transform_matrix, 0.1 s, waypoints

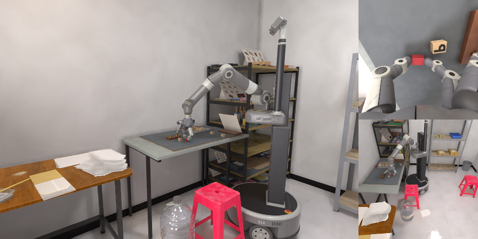R 618 245 39, 5 -4 -100, 76 -64 6, 30, tips 0 -28 176, 30 125 157, 0 25 178, -30 123 159. Base. Camera 27 1887 491, 37 -91 -17, -93 -37 -1
matrix: 0.646 0.762 0.049 0.618 0.764 -0.644 -0.039 0.245 0.001 0.063 -0.998 0.039; gripper: 0.030; thumb: 0.000 -0.028 0.176; index: 0.030 0.125 0.157; middle: 0.000 0.025 0.178; ring: -0.030 0.123 0.159
base: 0.000 0.000 0.000

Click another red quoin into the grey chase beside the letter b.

matrix: 0.637 0.769 0.049 0.619 0.771 -0.636 -0.037 0.245 0.003 0.062 -0.998 0.040; gripper: 0.014; thumb: 0.000 -0.025 0.175; index: 0.030 0.120 0.162; middle: 0.000 0.020 0.176; ring: -0.030 0.120 0.162
